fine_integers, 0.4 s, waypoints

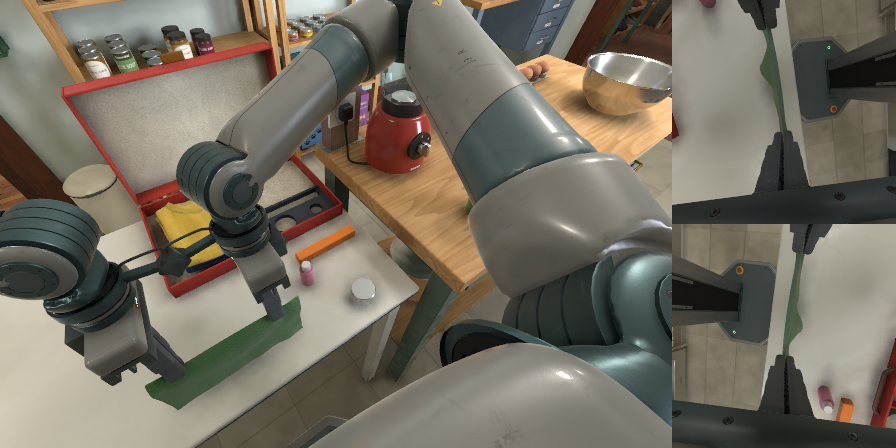R 356 -78 150, -15 -1 -99, 99 1 -15, 2. L 356 86 149, -15 -1 -99, -99 -1 15, 2. Base. Camera 120 -43 624, 54 -36 -76, -55 -83 0
35649,-7783,15007,-21363,-21516,1699,244,35585,8572,14899,21483,-21289,-1563,240,0,0,0

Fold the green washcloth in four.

34701,-7592,15047,-21268,-21433,1913,507,34719,8962,14968,21429,-21218,-1825,409,-1,5,-3
